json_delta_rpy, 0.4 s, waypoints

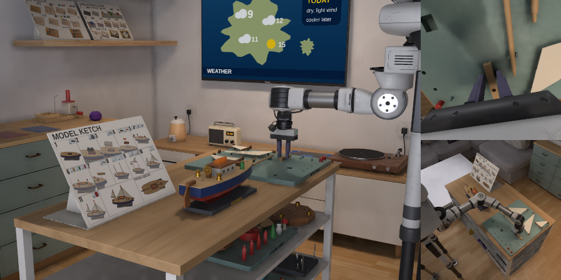R 746 -306 38, 0 0 -100, 100 2 0, 26. Base. Camera -153 1639 521, 54 -82 -19, -84 -55 0

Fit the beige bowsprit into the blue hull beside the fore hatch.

{"arm": {"position": {"x": 0.0, "y": -0.2, "z": -6.3}, "rotation": {"roll": -0.1, "pitch": 0.0, "yaw": 0.0}, "grip": 0.00}, "base": {"forward": 0.2, "left": -0.2, "turn_left": 0.0}}
